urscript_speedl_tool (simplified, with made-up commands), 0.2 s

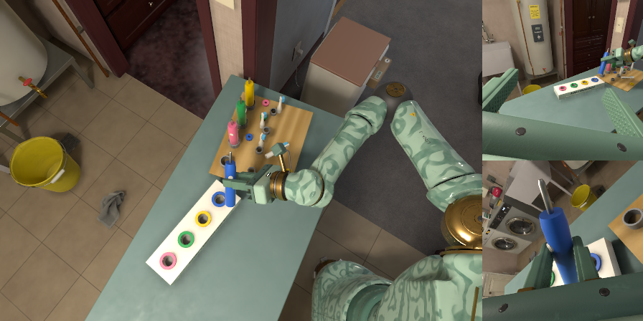R -46 757 240, -87 43 24, 47 58 67, 26. L 22 573 -332, -51 7 86, 84 28 47, 110. Base. Camera 1781, -3 93 36, 100 3 0

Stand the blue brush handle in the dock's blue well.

right: speedl(in_tool([0.005, -0.036, 0.027, 0.16, 0.14, -0.69]), a=5)
right: rq_move(255)
left: speedl(in_tool([0.000, 0.000, 0.000, 0.00, 0.00, 0.00]), a=5)
left: rq_move(0)
set_base([0.000, 0.000, 0.00])
